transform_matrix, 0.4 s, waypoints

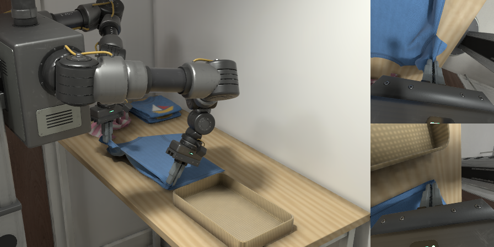R 397 -157 27, -54 1 -84, -84 1 54, 4. L 322 121 88, -5 1 -100, -98 -21 5, 3. Base. Camera -408 -1358 867, 53 74 -41, 81 -58 0
right matrix: -0.015 -0.840 -0.542 0.397 -1.000 0.011 0.011 -0.157 -0.004 0.542 -0.840 0.027; gripper: 0.004
left matrix: 0.210 -0.976 -0.048 0.322 -0.978 -0.211 0.008 0.121 -0.018 0.045 -0.999 0.088; gripper: 0.003
base: 0.000 0.000 0.000

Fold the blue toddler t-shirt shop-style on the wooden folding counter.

right matrix: -0.015 -0.840 -0.543 0.397 -1.000 0.011 0.011 -0.157 -0.003 0.543 -0.840 0.027; gripper: 0.000
left matrix: 0.068 -0.989 -0.130 0.354 -0.997 -0.073 0.034 0.123 -0.043 0.127 -0.991 0.100; gripper: 0.000
